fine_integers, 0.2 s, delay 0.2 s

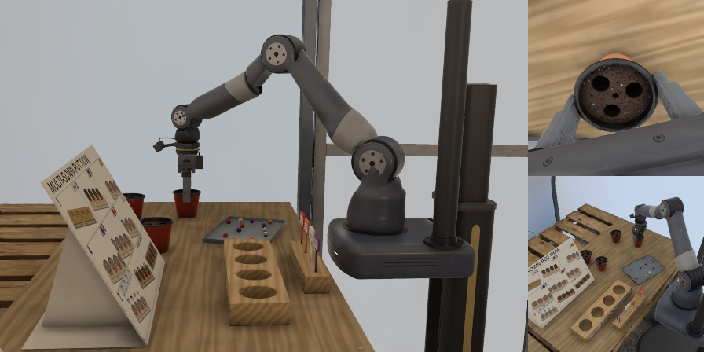R 539 -271 64, 0 0 -100, 0 -100 0, 80. Base. Camera 501 1541 447, -10 -98 -18, -100 10 2
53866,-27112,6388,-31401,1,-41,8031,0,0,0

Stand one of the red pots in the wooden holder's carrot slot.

53343,-23739,12264,-31409,211,-57,7431,3,-10,2
